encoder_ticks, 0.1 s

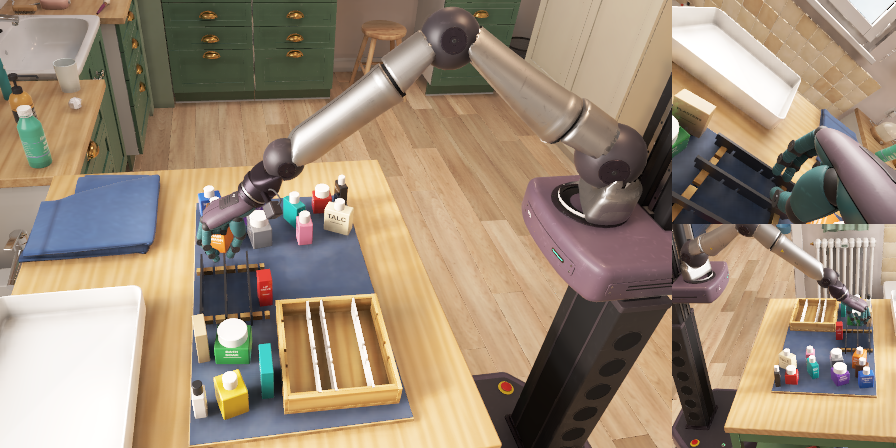R joints 23 62 19 70 -23 12 1, 743 -106 118, 5 0 -100, 100 0 5, 12, tips 15 33 124, 24 60 125, 6 61 125, -10 40 66, -21 39 60. Torso joints 810. Base. Camera 707 745 872, -17 -76 -63, -98 17 6
2314,2754,2270,2844,1789,2182,2059,12,15,33,124,24,60,125,6,61,125,-10,40,66,-21,39,60,810,0,0,2048

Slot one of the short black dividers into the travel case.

2310,2770,2263,2839,1788,2169,2060,12,15,33,124,24,60,125,7,60,125,-10,40,66,-21,39,60,810,0,0,2048
